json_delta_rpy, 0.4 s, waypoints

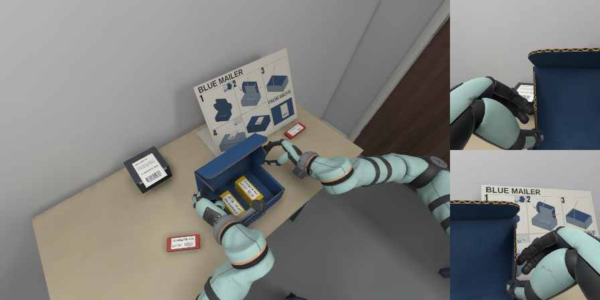R 607 -155 172, 54 48 -69, 78 -59 21, 20, tips 13 23 104, 18 57 105, 4 53 105. L 604 47 170, 55 -46 -70, -77 -61 -20, 20, tips 13 -23 105, 18 -58 106, 5 -54 106. Base. Camera 389 160 695, 48 -36 -80, -61 -80 -1

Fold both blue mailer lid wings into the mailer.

{"right": {"position": {"x": -4.8, "y": 14.0, "z": -3.5}, "rotation": {"roll": -3.4, "pitch": -2.6, "yaw": 6.9}, "grip": 0.67, "thumb": {"thumb_x": -0.6, "thumb_y": -14.4, "thumb_z": 0.2}, "index": {"index_x": -1.4, "index_y": 22.1, "index_z": -5.7}, "middle": {"middle_x": 0.0, "middle_y": 16.0, "middle_z": 0.0}}, "left": {"position": {"x": -5.1, "y": -14.7, "z": -3.1}, "rotation": {"roll": 3.4, "pitch": -2.5, "yaw": -6.9}, "grip": 0.66, "thumb": {"thumb_x": -0.6, "thumb_y": 14.7, "thumb_z": -0.5}, "index": {"index_x": -1.3, "index_y": -20.9, "index_z": -4.1}, "middle": {"middle_x": -1.0, "middle_y": -16.0, "middle_z": 0.0}}, "base": {"forward": -0.1, "left": -0.2, "turn_left": 0.0}}
